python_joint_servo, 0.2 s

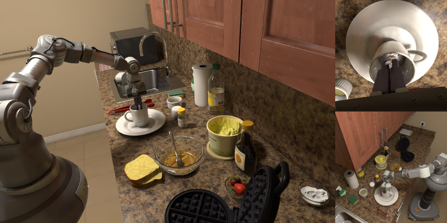R joints -75 71 -56 79 -114 -62 98, 447 426 119, 0 6 -100, -100 2 0, 7. Torso joints 310. Camera 308 -637 667, 23 84 -49, 94 -31 -10
arm.servo_j([-1.313, 1.246, -0.973, 1.378, -1.993, -1.079, 1.718])
arm.gripper.move(0.007)
torso.move(0.310)

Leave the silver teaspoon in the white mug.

arm.gripper.move(0.020)
